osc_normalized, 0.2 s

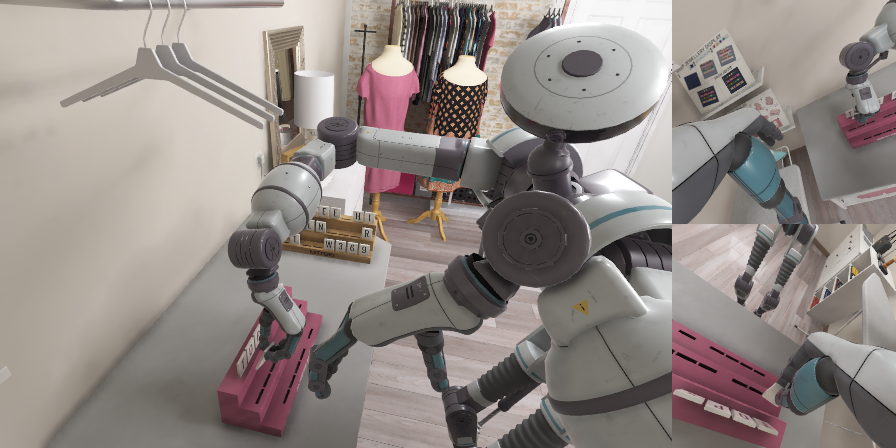R 659 79 204, 38 5 -92, -88 32 -35, 1, tips 22 48 154, 29 70 155, 5 68 155. L 459 381 495, -1 0 -100, -100 1 1, 119, tips 21 14 152, 30 -130 154, 6 -130 154. Base. Camera 529 699 894, -1 -87 -50, -100 -2 5

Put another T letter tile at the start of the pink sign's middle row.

[0.008, 0.136, -0.182, 0.006, -0.017, 0.069, 1.00, 0.000, 0.000, 0.000, 0.000, 0.000, 0.000, 0.000, 0.000, 0.000, 0.000, 0.000, 0.000, 0.000, 0.000, 0.000, -1.00, 0.000, 0.000, 0.000, 0.000, 0.000, 0.000, 0.000, 0.000, 0.000, 0.000, 0.000, 0.000]
